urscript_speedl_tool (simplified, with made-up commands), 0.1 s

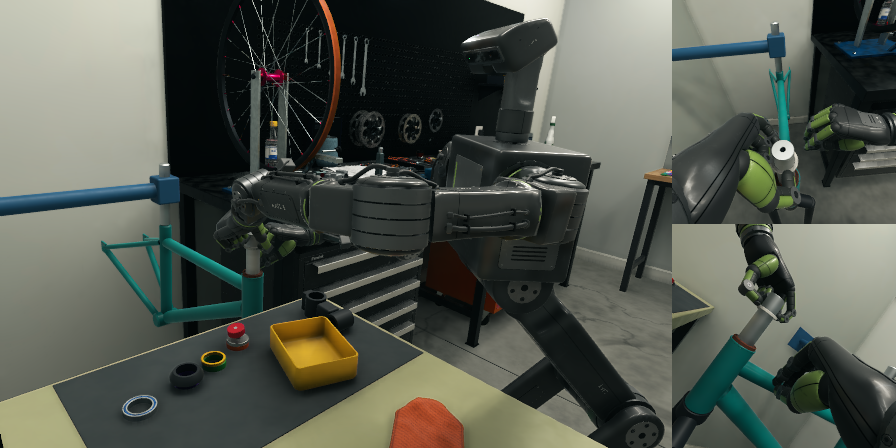R -156 397 983, -61 70 -38, -60 -72 -36, 0, tips 14 41 124, 21 51 126, 4 50 125, -12 51 122, -28 53 109. L -151 328 897, 26 85 46, 84 3 -53, 19, tips 17 -23 106, 17 -70 107, 6 -45 63, -10 -42 56, -22 -42 51. Base. Camera 414, 2 28 96, 100 -6 0

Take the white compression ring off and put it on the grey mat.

right: speedl(in_tool([0.000, 0.000, 0.000, 0.00, 0.00, 0.00]), a=5)
right: rq_move(255)
right: set_thumb([0.000, 0.000, 0.000])
right: set_index([0.000, 0.000, 0.000])
right: set_middle([0.000, 0.000, 0.000])
right: set_ring([0.000, 0.000, 0.000])
right: set_little([0.000, 0.000, 0.000])
left: speedl(in_tool([0.060, -0.003, -0.108, 0.00, 0.00, 0.00]), a=5)
left: rq_move(244)
left: set_thumb([0.000, 0.000, 0.000])
left: set_index([0.000, 0.000, 0.000])
left: set_middle([0.000, 0.000, 0.000])
left: set_ring([0.000, 0.000, 0.000])
left: set_little([0.000, 0.000, 0.000])
set_base([0.000, 0.000, 0.00])
